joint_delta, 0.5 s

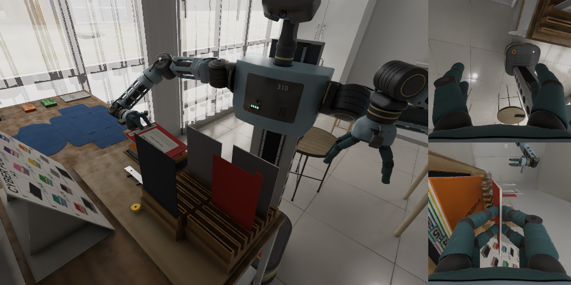R joints 76 92 -120 70 7 104 49, 318 -431 117, 18 98 1, 0 -1 100, 0, tips 19 -7 130, 19 7 130, -19 7 130, -19 -7 130. L joints 128 91 -95 141 -63 111 -36, 273 298 234, 0 0 -100, 0 -100 0, 112, tips 19 66 131, 19 -66 131, -19 -66 131, -19 66 131. Torso joints 633. Base. Camera 854 209 576, -72 -42 -55, -53 85 5

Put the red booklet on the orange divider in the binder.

R476490482464504524458500t500521488i500467476m500467476r500532477 B500500500
